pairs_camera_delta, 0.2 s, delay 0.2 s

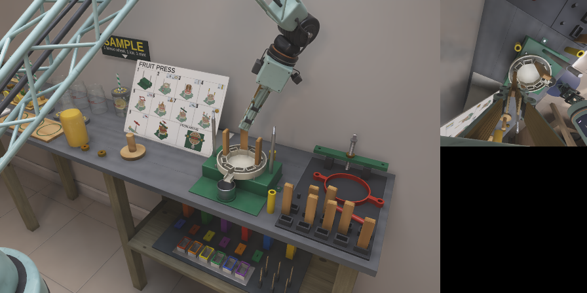R 86 -79 1113, -37 73 58, -18 55 -81, 11. Camera 737, -2 -83 -56

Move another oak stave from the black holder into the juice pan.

position x=+0 y=+14 z=+10 rotation rx=-0.3 ry=-0.2 rz=+0.3 grip=-2
